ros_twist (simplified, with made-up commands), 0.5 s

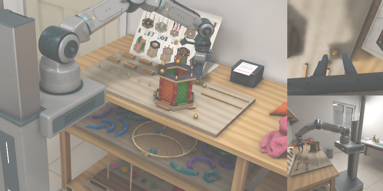R 671 -248 61, -1 0 -100, 94 35 -1, 34. Base. Camera -1044 -1118 1027, 72 49 -50, 58 -81 5

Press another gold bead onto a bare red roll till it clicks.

twist: {linear: {x: 0.000, y: 0.001, z: -0.025}, angular: {x: 0.00, y: 0.00, z: 0.00}}
gripper: {position: 0.034}
cmd_vel: {linear: {x: 0.000, y: 0.000}, angular: {z: 0.000}}
